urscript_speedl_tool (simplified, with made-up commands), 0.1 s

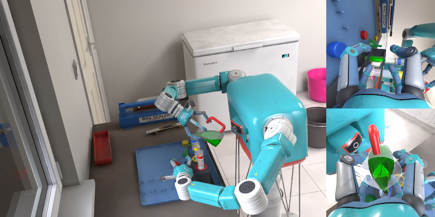R 80 904 1479, 76 57 -30, -65 67 -37, 73, tips 0 -42 123, 43 0 123, 0 44 123, -45 0 123. L -35 1031 1401, -5 17 98, -71 -70 9, 59, tips 0 36 124, 37 0 123, 0 -37 123, -37 0 123. Base. Camera 1134, -5 47 88, 99 11 0

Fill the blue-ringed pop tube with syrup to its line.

right: speedl(in_tool([0.000, 0.000, 0.000, 0.00, 0.00, 0.00]), a=5)
right: rq_move(138)
right: set_thumb([0.000, 0.000, 0.000])
right: set_index([0.000, 0.000, 0.000])
right: set_middle([0.000, 0.000, 0.000])
right: set_ring([0.000, 0.000, 0.000])
left: speedl(in_tool([0.000, 0.000, 0.000, 0.00, 0.00, 0.00]), a=5)
left: rq_move(135)
left: set_thumb([0.000, 0.000, 0.000])
left: set_index([0.000, 0.000, 0.000])
left: set_middle([0.000, 0.000, 0.000])
left: set_ring([0.000, 0.000, 0.000])
set_base([0.000, 0.000, 0.00])
